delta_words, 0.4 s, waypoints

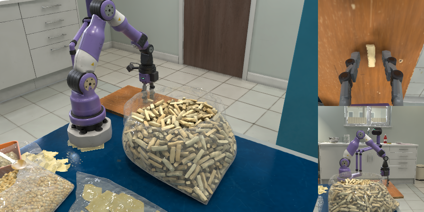R -56 526 1069, 0 100 0, 55 0 83, 36. Camera 559, -1 47 88, 100 3 0

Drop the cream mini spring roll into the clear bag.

R down 1 tipaway 0 close 25
